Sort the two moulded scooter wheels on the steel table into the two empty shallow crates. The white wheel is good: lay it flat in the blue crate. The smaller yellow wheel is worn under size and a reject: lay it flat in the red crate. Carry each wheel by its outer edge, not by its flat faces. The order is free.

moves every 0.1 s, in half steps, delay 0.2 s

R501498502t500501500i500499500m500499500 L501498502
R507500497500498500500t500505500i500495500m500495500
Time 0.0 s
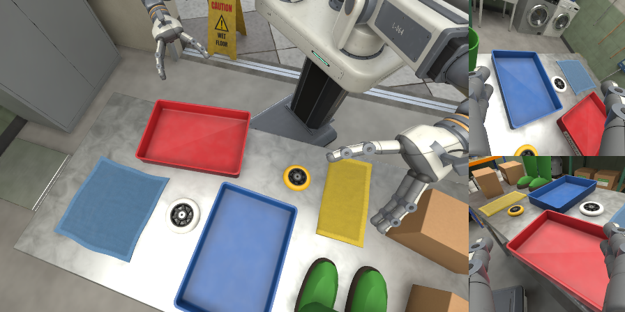C568 R459624377543535417410507457126t500425646i512574647m488574647e457600436 L553592270419541458442456568126t500575645i512426647m488426647e601573320

R517504488503496501500
R535510474505494502500t500504500i500496500m500496500
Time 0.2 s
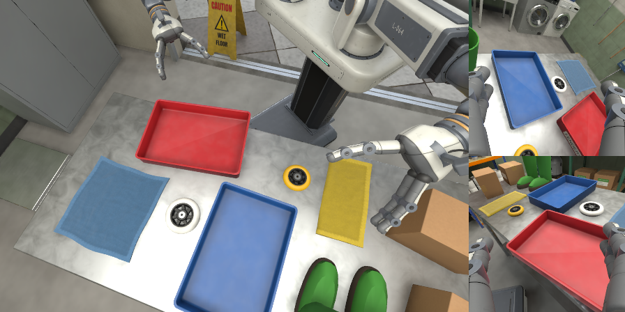C568 R460624377543535417410507456126t500427646i512571647m488571647e457600436 L553592270419541458442456568126t500575645i512426647m488426647e601573320

R553516460509490505500t500504500i500497500m500497500
R571520448511488506500t500504501i500497501m500497501
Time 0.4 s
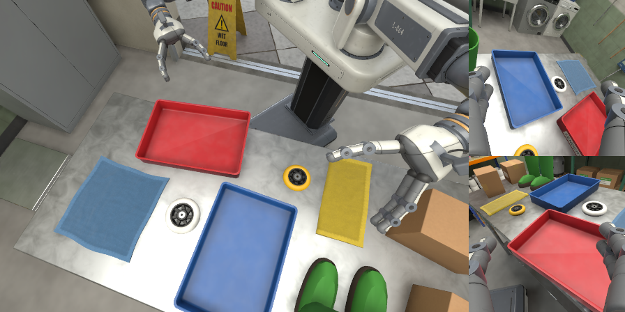C568 R463625374545537419411507454121t500430646i512568647m488568647e459601433 L552592270419541458442456568126t500575645i512426647m488426647e601573320

R581522441511488506500t500514503i500489502m500489502
R584522438512492508500t500502500i500498500m500498500
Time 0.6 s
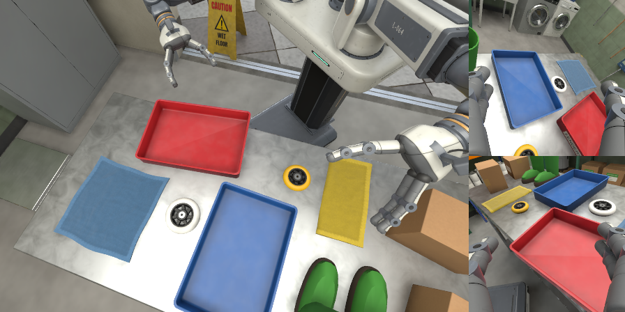C568 R470628369548542422413507451116t500433646i512566647m488566647e464600427 L552592270419541458442456568126t500575645i512426647m488426647e601573320

R586522437512494508500t500510501i500492501m500492501
R587522439512498508500t500493498i500505498m500505498
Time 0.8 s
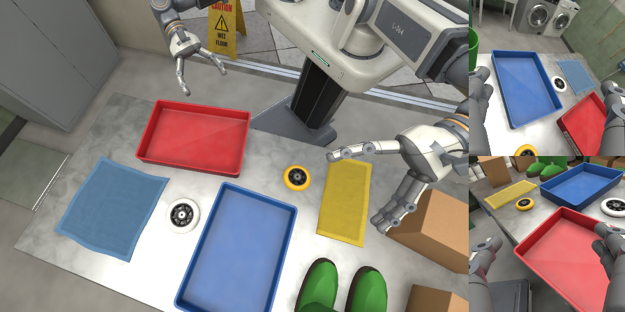C568 R479631362549546426415507448104t500440648i512561648m488561648e471600420 L552592270419541458442456568126t500575645i512426647m488426647e601573320

R587522439510502509500
R587522439510504509500
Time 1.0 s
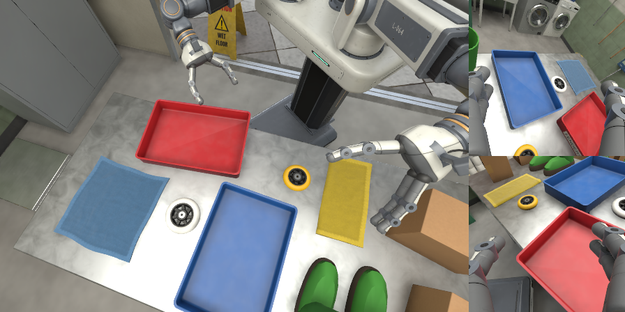C568 R489633355548551429415507447102t500440647i512560648m488560648e479600414 L552592270419541458442456568126t500575645i512426647m488426647e601573320

R587522439510508509500
R588522441510510509500i500501500m500501500
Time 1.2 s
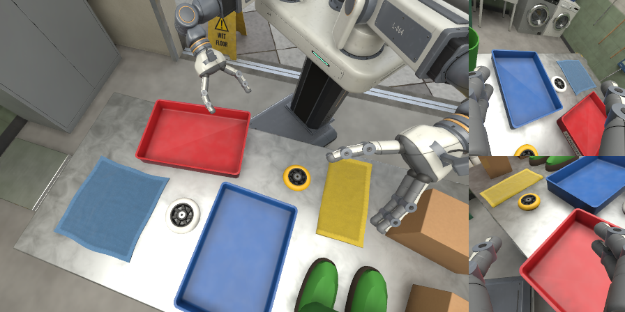C568 R498636349546555430414506448114t500434646i512565647m488565647e488600409 L553592270419541458442456568126t500575645i512426647m488426647e601573320

R588522441510514509500
R587524439510518509500
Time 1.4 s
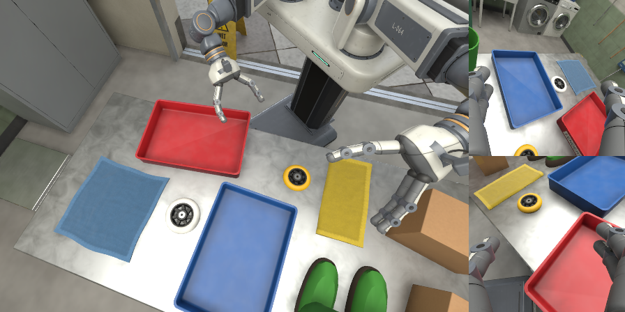C568 R508639342541560431413505452115t500433646i512566646m488566646e498600404 L553592270419541458442456568126t500575645i512426647m488426647e601573320

R587526439510520509500
R587528439512522508500
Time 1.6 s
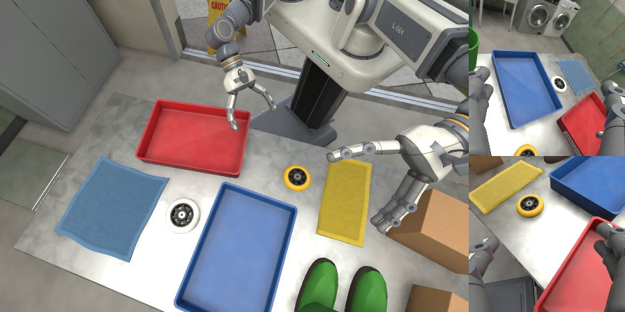C568 R517642335535564431409504458116t500433646i512566647m488566647e508601399 L553592270419541458442456568126t500575645i512426647m488426647e601573320

R585530440512526508500
R583532439512530508500
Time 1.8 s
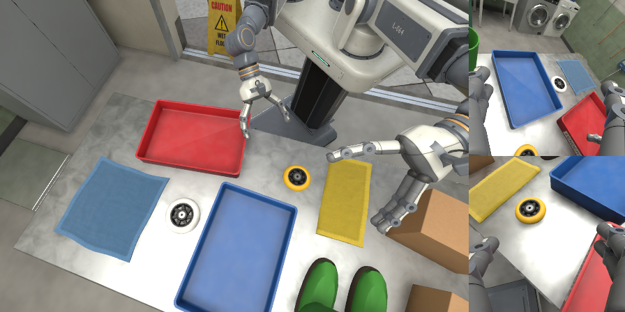C568 R526645329527568432406503465116t500433646i512566647m488566647e519601394 L553592270419541458442456568126t500575645i512426647m488426647e601573320

R581536439511532506500
R571538443510534504500
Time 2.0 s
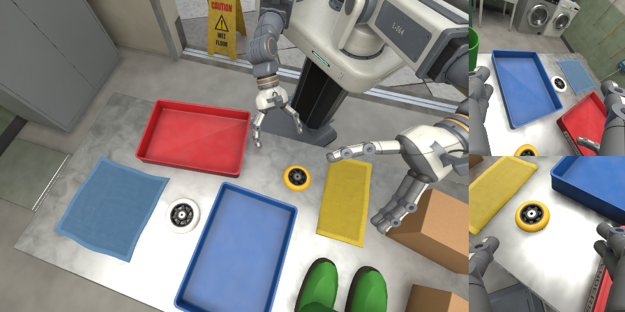C568 R535649322518572433403501475116t500433646i512566647m488566647e530603388 L553592270419541458442456568126t500575645i512426647m488426647e601573320

R561538450509532505500
R543532462506526504500
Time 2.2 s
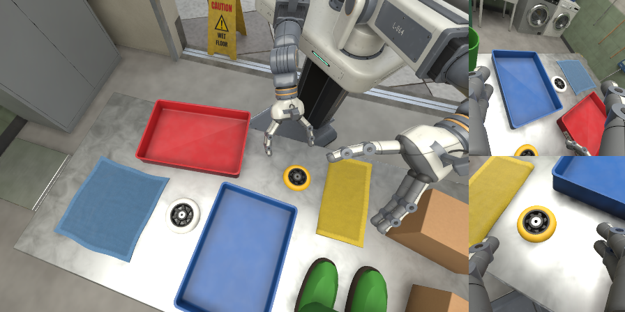C568 R542654316508575434401500487116t500433646i512566647m488566647e541605381 L553592270419541458442456568126t500575645i512426647m488426647e601573320

R525522478505516502500
R511512491503508501500
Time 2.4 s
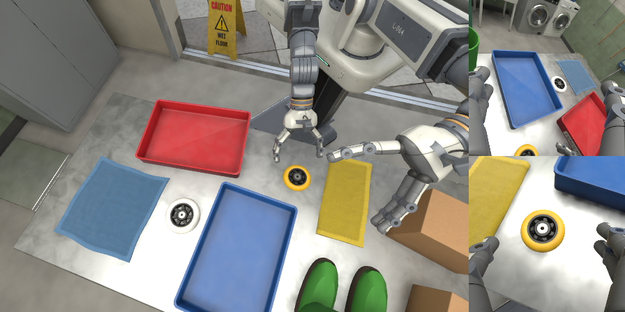C568 R548658311500577436400498497116t500433646i512566647m488566647e548607375 L553592270419541458442456568126t500575645i512426647m488426647e601573320

R504502498500504500500
hold
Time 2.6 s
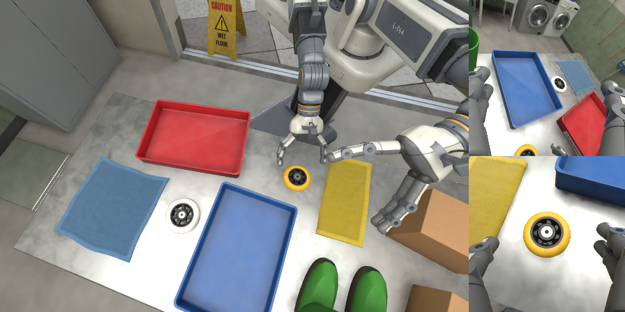C568 R549659310497577437400497501116t500433646i512566647m488566647e551608373 L553592270419541458442456568126t500575645i512426647m488426647e601573320

hold
hold
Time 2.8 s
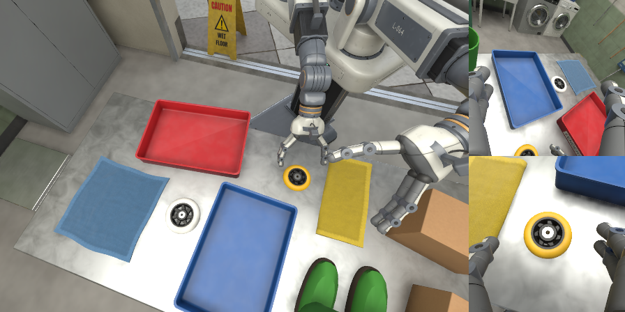C568 R549659310497577437400497501116t500433646i512566647m488566647e551608373 L553592270419541458442456568126t500575645i512426647m488426647e601573320

hold
hold
R497498503
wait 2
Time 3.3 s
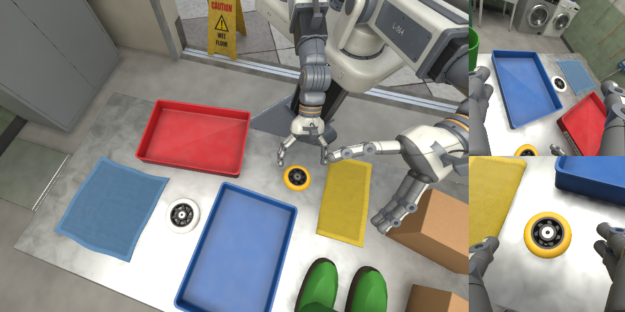C568 R549659310497577437400497501116t500433646i512566647m488566647e551608374 L553592270419541458442456568126t500575645i512426647m488426647e601573320

Rt500502500i500499500m500499500
R499512498t500503500i500498500m500498500
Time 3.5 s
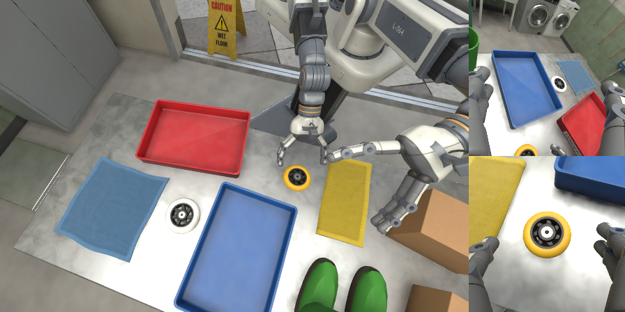C568 R549659310497577437400497501116t500433646i512566647m488566647e551608374 L553592270419541458442456568126t500575645i512426647m488426647e601573320

R501528491t500509501i500494501m500494501
R500542485t500502500i500498500m500498500
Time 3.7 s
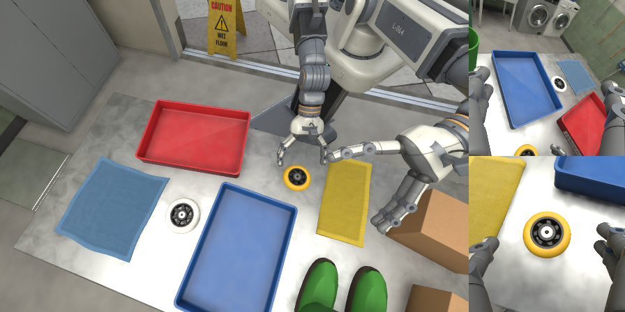C568 R549659310497577437400497501115t500433646i512566647m488566647e551608374 L553592270419541458442456568126t500575645i512426647m488426647e601573320

R500550480t500507501i500494501m500494501
R499550483502500499500t500499500i500499500m500499500
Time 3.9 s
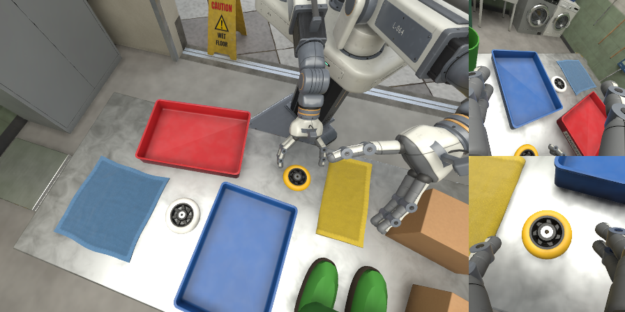C568 R549663308497577437400497501107t500438646i512562647m488562647e551613371 L553592270419541458442456568126t500575645i512426647m488426647e601573320

R498544486t500506501i500494501m500494501
R500530489t500496499i500502499m500502499
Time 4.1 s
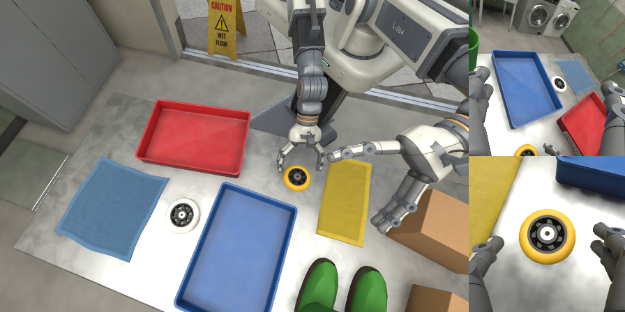C568 R549670306497577437400498501103t500440646i512560647m488560647e551617369 L553592270419541458442456568126t500575645i512426647m488426647e601573320

R499520494t500500499i500499499m500499499
R499510498t500508499i500491499m500491499
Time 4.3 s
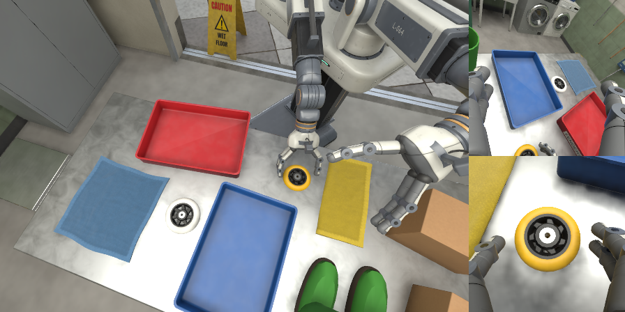C568 R549673305497578437400498501102t500440647i512559647m488559647e550619368 L553592270419541458442456568126t500575645i512426647m488426647e601573320

R500504500t500511500i500489500m500489500
R500500500t500510500i500488500m500488500
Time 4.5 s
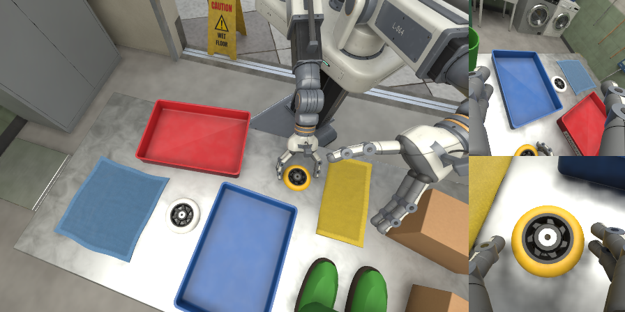C568 R549676304497578437400498501101t500440646i512558647m488558647e550622366 L553592270419541458442456568126t500575645i512426647m488426647e601573320

Rt500501500i500499500m500499500
R501500502t500502500i500495500m500496500
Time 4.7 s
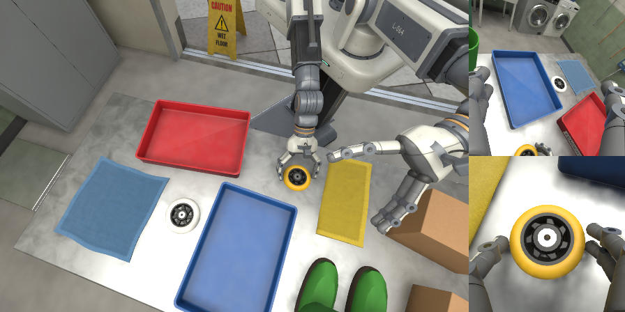C568 R549676304497578437400498501088t500447646i512552647m488552646e550622366 L553592270419541458442456568126t500575645i512426647m488426647e601573320

Rt500509501i500490501m500491501
Rt500515500i500486500m500487500
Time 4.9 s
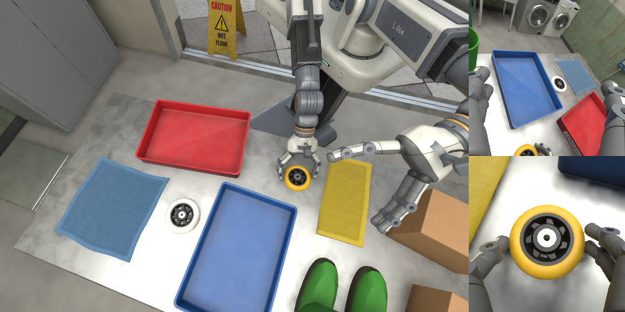C568 R549676304497578437400498501088t500446646i512552646m488552646e550622366 L553592270419541458442456568126t500575645i512426647m488426647e601573320

hold
R501498502t500518499i500483499m500485500
R499488503500502500500
